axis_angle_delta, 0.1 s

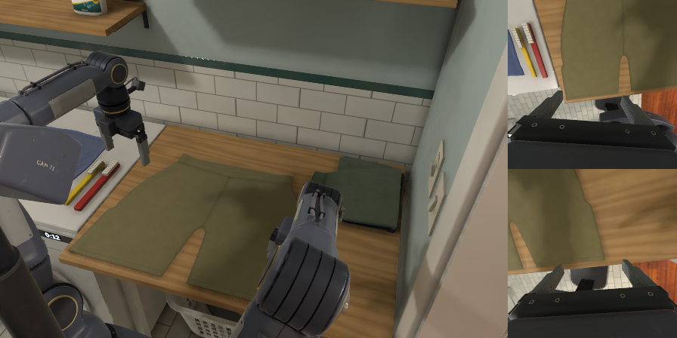R 433 -163 141, 4 18 -98, 14 -98 -17, 110. L 423 306 280, 0 0 -100, 0 -100 0, 110. Base. Camera -137 -404 927, 66 40 -64, 52 -86 -1

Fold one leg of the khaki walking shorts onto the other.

right position: -0.1 0.3 -2.4; rotation: -0.85 0.22 0.48 5.2
left position: 0.0 0.0 0.0
